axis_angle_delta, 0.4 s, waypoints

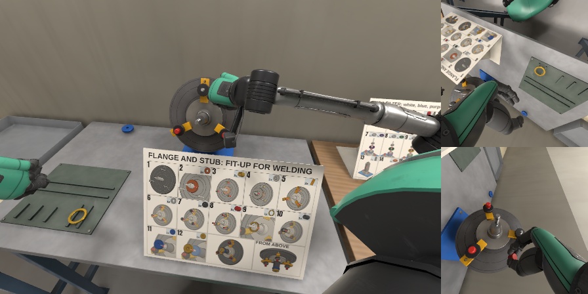R 503 -303 295, 50 -56 -66, 83 53 17, 7, tips 16 35 124, 24 54 125, 6 60 126, -10 43 56, -22 42 51. L 535 204 243, 88 4 -47, 33 67 67, 30, tips 15 -24 124, 23 -69 125, 7 -69 125, -10 -40 66, -21 -39 60. Base. Head -29 40. Camera 85 -41 566, 65 -37 -66, -49 -87 1

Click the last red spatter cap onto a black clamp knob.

right position: 3.6 4.4 2.2; rotation: -0.69 -0.23 0.68 17.9; gripper: 0.0; thumb: -0.1 1.2 -0.4; index: -0.1 -0.3 -0.1; middle: 0.0 -1.0 -0.4; ring: 0.0 0.0 0.0; little: 0.0 0.0 0.0
left position: 0.0 0.0 0.0; gripper: 3.0; thumb: 0.0 0.0 0.0; ring: 0.0 0.0 -0.1; little: 0.0 0.0 0.0
base: 0.0 0.0 0.0
